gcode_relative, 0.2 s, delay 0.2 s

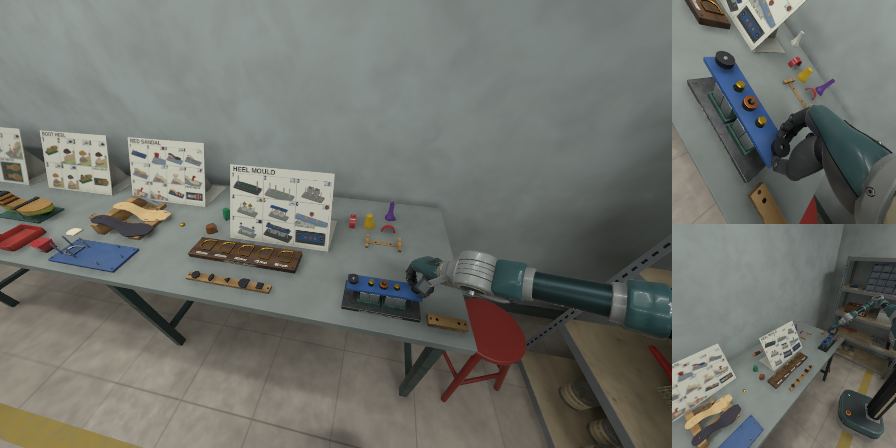R 484 -268 106, 0 -1 -100, 97 23 0, 29, tips 15 24 124, 23 68 125, 7 69 125, -10 40 66, -21 39 59. Base. Camera 137 -11 667, 75 -5 -66, -7 -100 0

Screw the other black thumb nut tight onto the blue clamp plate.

G91 G1 X0.1 Y0.3 Z0.6 A0.1 B0.1 C-9.0 S25.3
M100 (thumb) -0.3 2.1 0.1
M100 (index) 0.1 2.4 0.2
M100 (middle) -1.0 3.2 0.1
